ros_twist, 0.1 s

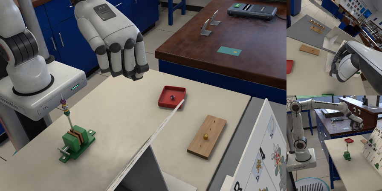R 638 -53 226, 5 0 -100, 97 -25 5, 0, tips 25 52 155, 26 79 157, 9 64 89, -14 60 80, -31 59 72. Camera 992 -451 579, -49 62 -61, 82 57 -8

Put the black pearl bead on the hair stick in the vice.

twist: {linear: {x: -0.185, y: -0.142, z: -0.010}, angular: {x: 0.00, y: 0.00, z: 0.00}}
gripper: {position: 0.000}
thumb: {thumb_x: 0.000, thumb_y: 0.000, thumb_z: 0.000}
index: {index_x: 0.000, index_y: 0.000, index_z: 0.000}
middle: {middle_x: 0.000, middle_y: 0.000, middle_z: 0.000}
ring: {ring_x: 0.000, ring_y: 0.000, ring_z: 0.000}
little: {little_x: 0.000, little_y: 0.000, little_z: 0.000}
